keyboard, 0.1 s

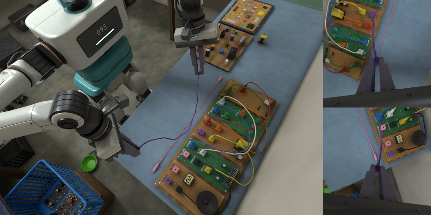R -137 528 123, 27 96 -10, 40 -20 -89, 10. L 93 530 423, 16 96 -22, -97 20 15, 10. Base. Camera 745, -9 89 45, 100 10 0

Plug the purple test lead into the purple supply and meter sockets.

R> d9 r4 s8 i2 e2 l4 x10 L> d1 r5 s19 k4 q2 j1 x10
